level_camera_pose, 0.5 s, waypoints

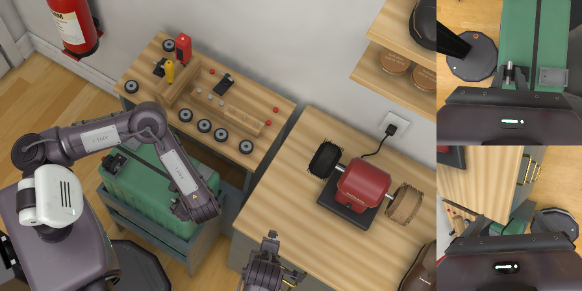R 186 1464 325, 15 91 40, -24 42 -88, 110. L -80 1608 518, -42 87 26, 53 0 85, 23. Base. Camera 2448, 3 91 41, 100 -3 0
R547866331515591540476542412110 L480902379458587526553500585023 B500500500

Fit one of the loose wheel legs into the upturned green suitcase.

R546866331 L481903379464589527552495585000 B500500499
